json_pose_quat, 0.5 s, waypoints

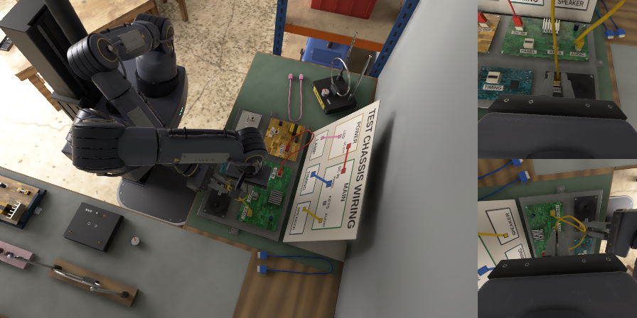R 515 -193 165, 0 -7 -100, -100 0 0, 2. L 427 -169 50, 74 0 -67, -1 -100 0, 13. Base. Camera 615 -510 1029, -16 41 -90, 95 31 -3
{"right": {"position": [0.515, -0.193, 0.165], "rotation": [0.025, 0.706, -0.707, 0.027], "gripper": 0.002}, "left": {"position": [0.427, -0.169, 0.050], "rotation": [0.000, -0.914, 0.004, -0.405], "gripper": 0.013}, "base": [0.000, 0.000, 0.000]}

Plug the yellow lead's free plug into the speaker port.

{"right": {"gripper": 0.000}, "left": {"position": [0.428, -0.169, 0.036], "rotation": [0.000, -0.914, 0.005, -0.406], "gripper": 0.000}}
